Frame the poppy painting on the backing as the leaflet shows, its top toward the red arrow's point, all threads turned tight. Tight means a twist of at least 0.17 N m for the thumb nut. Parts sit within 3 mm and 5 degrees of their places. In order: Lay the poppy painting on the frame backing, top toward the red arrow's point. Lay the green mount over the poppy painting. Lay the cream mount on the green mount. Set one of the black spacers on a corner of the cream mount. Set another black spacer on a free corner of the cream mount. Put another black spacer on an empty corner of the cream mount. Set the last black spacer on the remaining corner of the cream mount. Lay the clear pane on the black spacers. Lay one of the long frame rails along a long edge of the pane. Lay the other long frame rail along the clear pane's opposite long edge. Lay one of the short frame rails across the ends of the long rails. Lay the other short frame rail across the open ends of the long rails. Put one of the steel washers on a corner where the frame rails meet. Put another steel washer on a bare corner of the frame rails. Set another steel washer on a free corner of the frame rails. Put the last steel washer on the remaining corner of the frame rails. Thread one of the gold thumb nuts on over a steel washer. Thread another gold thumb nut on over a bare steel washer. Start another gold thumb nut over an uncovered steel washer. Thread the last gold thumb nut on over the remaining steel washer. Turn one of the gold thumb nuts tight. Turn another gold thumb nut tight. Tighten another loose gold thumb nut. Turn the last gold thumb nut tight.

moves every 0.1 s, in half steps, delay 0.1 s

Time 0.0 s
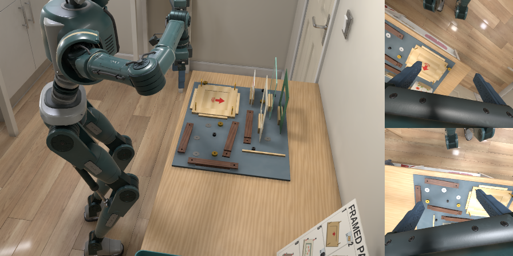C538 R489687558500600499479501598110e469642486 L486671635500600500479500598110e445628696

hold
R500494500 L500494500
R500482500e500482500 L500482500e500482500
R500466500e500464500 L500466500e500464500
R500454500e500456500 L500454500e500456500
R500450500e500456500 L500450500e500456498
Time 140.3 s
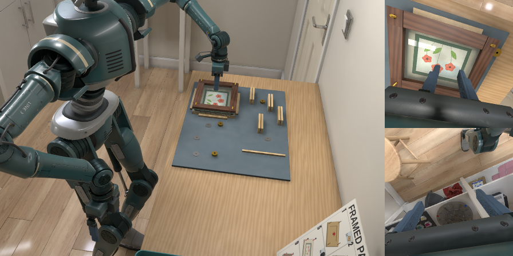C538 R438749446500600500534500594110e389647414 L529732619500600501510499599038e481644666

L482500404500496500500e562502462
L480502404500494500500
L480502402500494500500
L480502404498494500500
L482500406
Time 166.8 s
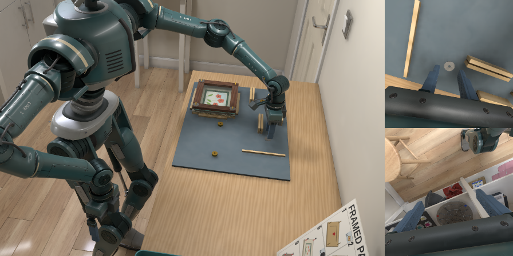C538 R438749446500600500534500594110e389647414 L577742553500600500501500600038e523659596

L498524500
L496528501
L498522502
L498514500
L500508498
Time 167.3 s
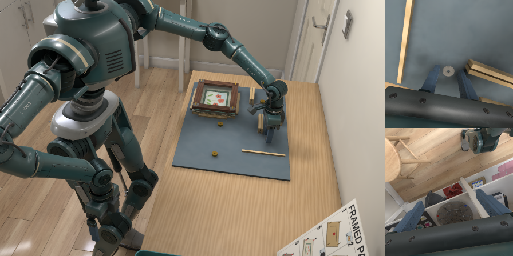C538 R438749446500600500534500594110e389647414 L577748554500600500501500600038e522662595

hold
hold
L500502500500500500462
hold
hold
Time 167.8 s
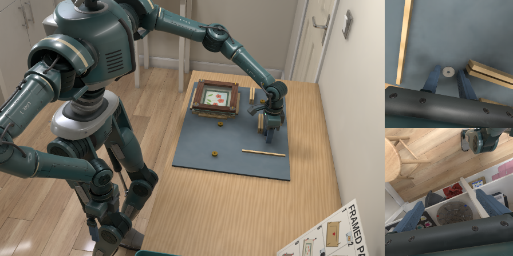C538 R438749446500600500534500594110e389647414 L577748554500600501501499600031e522662594

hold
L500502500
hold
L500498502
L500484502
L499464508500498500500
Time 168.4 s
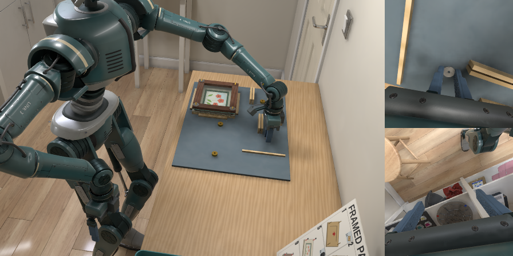C538 R438749446500600500534500594110e389647414 L577748553500600500501500600022e522662594

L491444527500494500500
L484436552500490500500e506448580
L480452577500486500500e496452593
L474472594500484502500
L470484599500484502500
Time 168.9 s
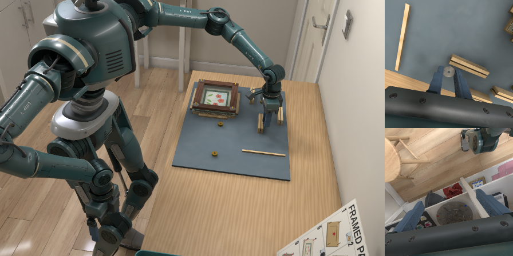C538 R438749446500600500534500594110e389647414 L574735564501600500494500600023e523652612

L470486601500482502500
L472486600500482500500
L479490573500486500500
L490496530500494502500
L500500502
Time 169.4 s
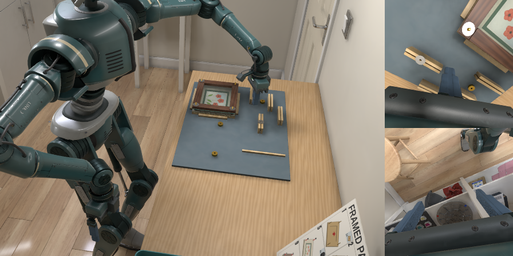C538 R438749446500600500534500594110e389647414 L566731590501600500478500598000e514647635

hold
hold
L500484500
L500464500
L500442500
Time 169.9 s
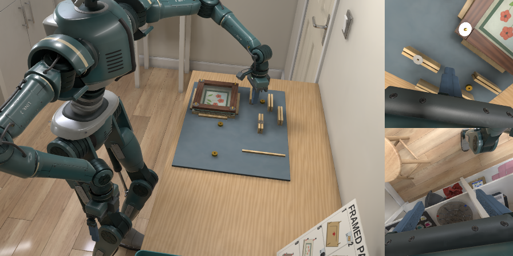C538 R438749446500600500534500594110e389647414 L566730590500600500478500598000e514646636

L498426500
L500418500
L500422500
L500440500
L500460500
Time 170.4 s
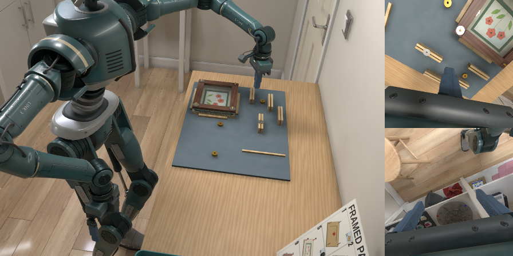C538 R438749446500600500534500594110e389647414 L566708590501600500478500598000e512639640

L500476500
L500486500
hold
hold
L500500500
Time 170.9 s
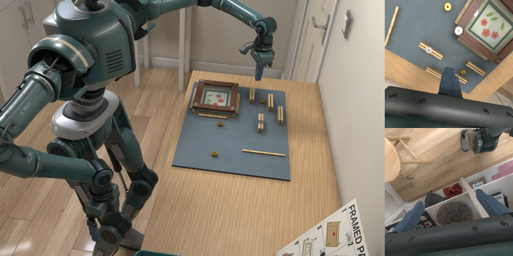C538 R438749446500600500534500594110e389647414 L566704590500600500478500598000e511637640

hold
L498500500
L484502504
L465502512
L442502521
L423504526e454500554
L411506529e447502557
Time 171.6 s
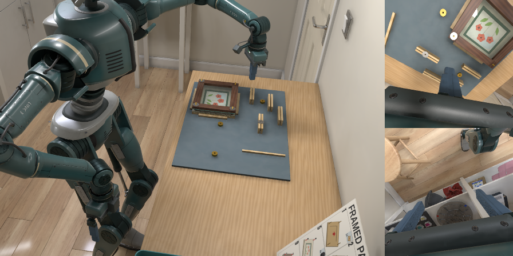C538 R438749446500600500534500594110e389647414 L559704593501600500478500598000e507638646

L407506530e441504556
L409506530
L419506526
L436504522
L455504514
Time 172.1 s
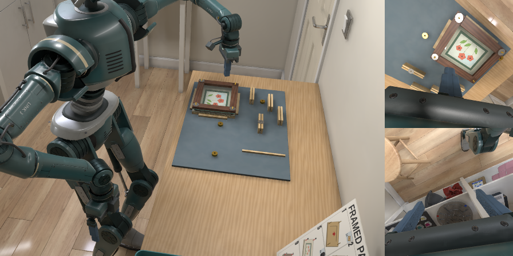C538 R438749446500600500534500594110e389647414 L535705600501600500478500598000e491640661

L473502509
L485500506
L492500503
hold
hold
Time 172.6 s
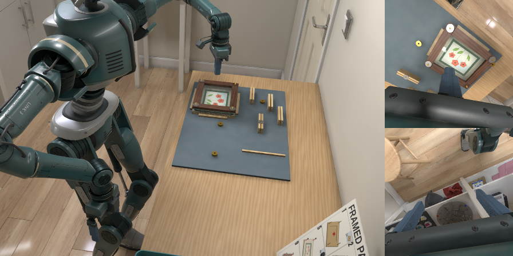C538 R438749446500600500534500594110e389647414 L527706603501600500478500598000e485641664

L515508490500504500538
L529518478500506500500
L548530466500508500500
L563538456500512500500
L572542449500514500500
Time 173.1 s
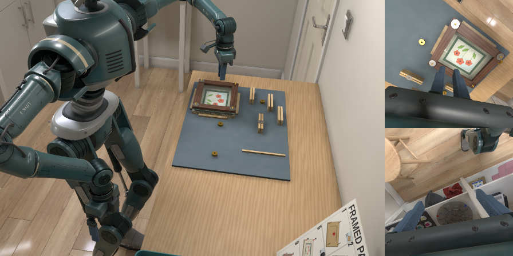C538 R438749446500600500534500594110e389647414 L533709598500600500482500598022e492640660

L576544444500514500500e572500430
L578546444500514498500
L578546444500516498500
L576544446500514498500
L576542446500514498500
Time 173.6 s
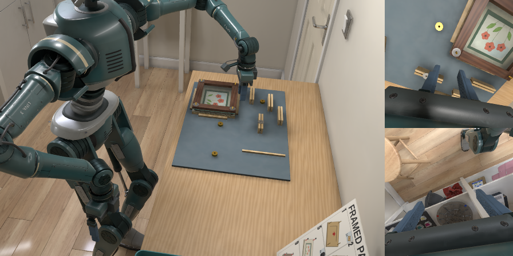C538 R438749446500600500534500594110e389647414 L554722584500600501496499600038e511642640

L572540451500514498500
L561536458500512498500
L541528471
L522520483498504500500
L511514495
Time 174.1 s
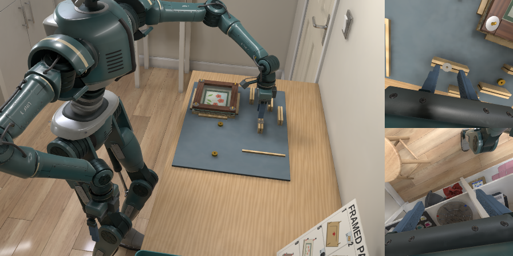C538 R438749446500600500534500594110e389647414 L571733572500600501506499600038e521650620

L504512499
hold
L500502500
hold
hold
L500514502
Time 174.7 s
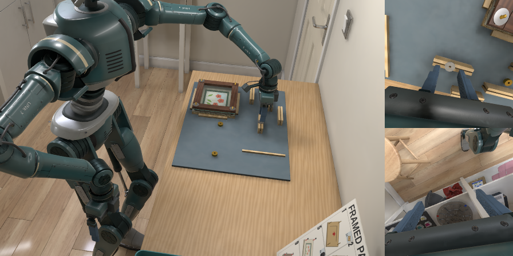C538 R438749446500600500534500594110e389647414 L572735571500600500508500600038e521652618

L499526504
L499526504502498498500
L498520502
L500514500500500500500
L500510500
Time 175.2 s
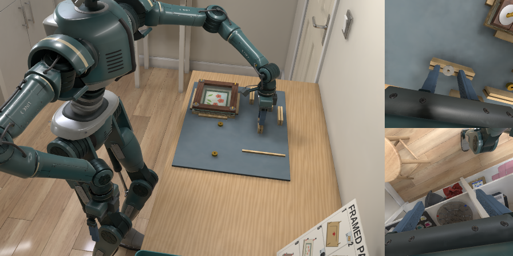C538 R438749446500600500534500594110e389647414 L572740572501600501507499600038e521654617

hold
hold
L500504500500500500462
hold
hold
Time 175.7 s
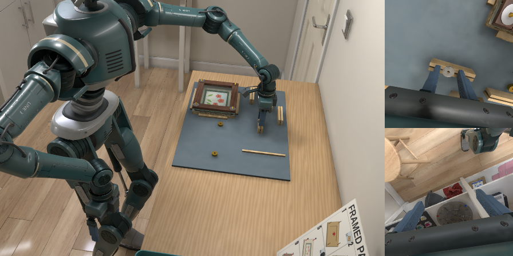C538 R438749446500600500534500594110e389647414 L572741572500600501507499600032e521655617

hold
hold
hold
L500502502
L497490508
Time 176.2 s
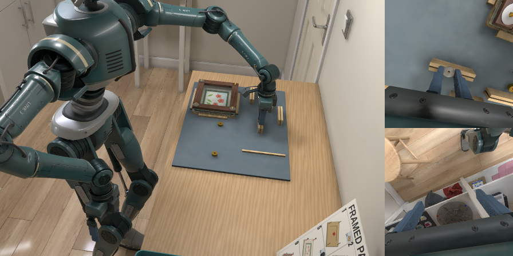C538 R438749446500600500534500594110e389647414 L572741572501600501507499600022e521655617

L492476519500496500500
L486472548500488500500e486470550
L479478575500482500500
L473482592498480500500
L472484596498478500500
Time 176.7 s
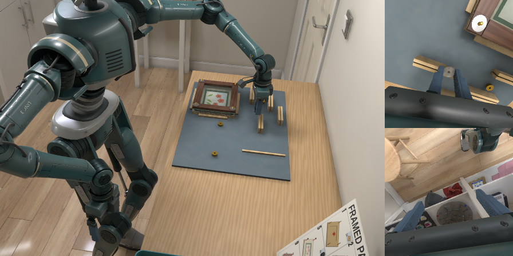C538 R438749446500600500534500594110e389646414 L568736584501600501497499600022e518650627

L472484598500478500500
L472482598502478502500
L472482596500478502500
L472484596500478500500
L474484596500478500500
